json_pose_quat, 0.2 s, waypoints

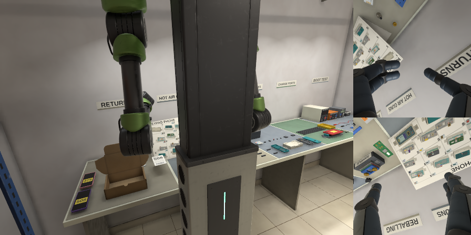R 455 -222 1074, 72 0 -70, 26 93 26, 126, tips 0 -75 145, 12 74 147, -12 74 147. L 495 223 1161, 73 0 -68, 52 65 56, 44, tips 0 31 129, 12 -30 130, -12 -30 130. Base. Camera -551 249 1411, 92 -26 -28, -29 -96 -7
{"right": {"position": [0.455, -0.222, 1.074], "rotation": [0.382, 0.174, 0.905, 0.073], "gripper": 0.126, "thumb": [0.000, -0.075, 0.145], "index": [0.012, 0.074, 0.147], "middle": [-0.012, 0.074, 0.147]}, "left": {"position": [0.495, 0.223, 1.161], "rotation": [0.363, 0.384, 0.832, 0.168], "gripper": 0.044, "thumb": [0.000, 0.031, 0.129], "index": [0.012, -0.030, 0.130], "middle": [-0.012, -0.030, 0.130]}, "base": [0.000, 0.000, 0.000]}

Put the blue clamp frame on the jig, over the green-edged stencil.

{"right": {"position": [0.455, -0.223, 1.074], "thumb": [0.000, -0.075, 0.146]}, "left": {"rotation": [0.362, 0.384, 0.832, 0.169], "index": [0.012, -0.031, 0.130], "middle": [-0.012, -0.031, 0.130]}, "base": [0.008, 0.055, 0.007]}
